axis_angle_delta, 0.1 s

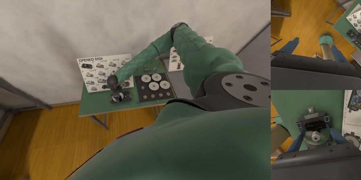R 532 -114 37, 0 1 -100, 93 -38 0, 94. L 548 499 642, 0 0 -100, 0 -100 0, 110. Base. Head -32 58. Camera 120 -33 769, 45 -28 -85, -52 -85 1

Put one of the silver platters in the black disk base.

right position: 0.0 0.0 -0.1; gripper: 10.9
left position: 0.0 0.0 0.0
base: 0.0 0.0 0.0
head: 0.2 -0.1
